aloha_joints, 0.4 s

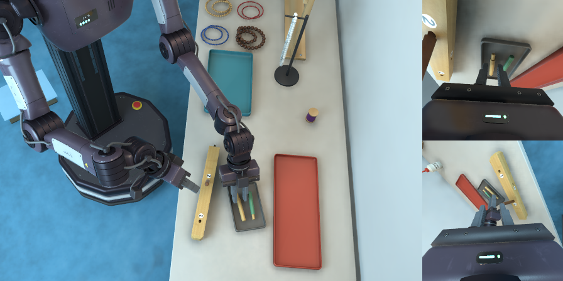R joints 36 12 -13 87 -83 -53 -1, 611 -72 185, 45 40 -80, -84 -12 -53, 32. L joints 34 -9 -5 56 -10 -64 -11, 693 59 36, 41 -22 -89, 47 88 0, 21. Torso joints 775. Camera 949 -371 1334, -31 34 -89, 66 75 5
[0.589, -0.160, -0.079, 0.973, -0.176, -1.110, -0.184, 0.19, 0.629, 0.213, -0.235, 1.521, -1.446, -0.933, -0.024, 0.29, 0.775]

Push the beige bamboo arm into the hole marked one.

[0.602, -0.156, -0.085, 0.906, -0.167, -1.044, -0.191, 0.19, 0.628, 0.213, -0.235, 1.521, -1.446, -0.933, -0.024, 0.29, 0.775]
